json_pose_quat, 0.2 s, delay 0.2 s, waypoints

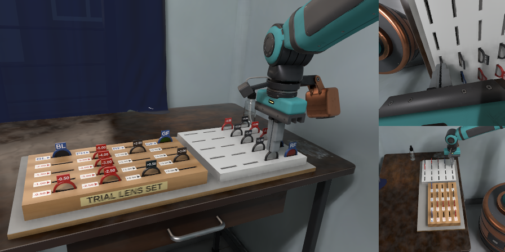R 551 -116 67, 0 0 -100, 100 1 0, 2. Camera 68 317 338, 85 -39 -35, -40 -92 4
{"arm": {"position": [0.551, -0.116, 0.067], "rotation": [0.000, 0.703, 0.711, 0.000], "gripper": 0.002}}

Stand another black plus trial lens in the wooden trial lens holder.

{"arm": {"position": [0.551, -0.105, 0.114], "rotation": [0.004, 0.699, 0.715, 0.002], "gripper": 0.000}}
